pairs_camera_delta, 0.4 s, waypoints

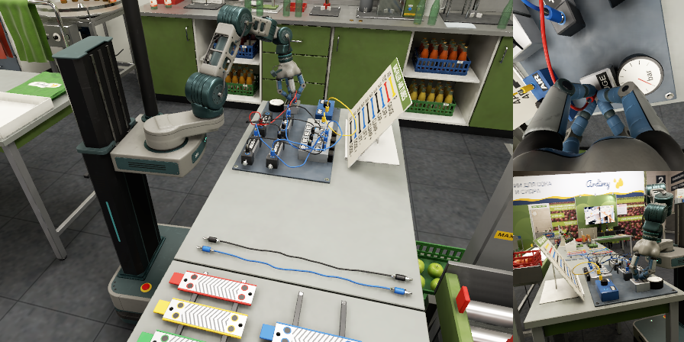R 159 -325 1580, 22 88 43, -8 -42 90, 11, tips 0 -20 156, 10 0 153, 0 10 153, -18 0 156. Base. Camera 1584, -1 -81 -59

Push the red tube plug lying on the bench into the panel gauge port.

position x=+0 y=+1 z=+1 rotation rx=+0.0 ry=-0.1 rz=+0.3 grip=+19 thumb thumb_x=+0 thumb_y=-5 thumb_z=+1 index index_x=+13 index_y=+0 index_z=+4 middle middle_x=+0 middle_y=+14 middle_z=+4 ring ring_x=-8 ring_y=+0 ring_z=+1 | base forward=+0 left=+0 turn_left=+0.0
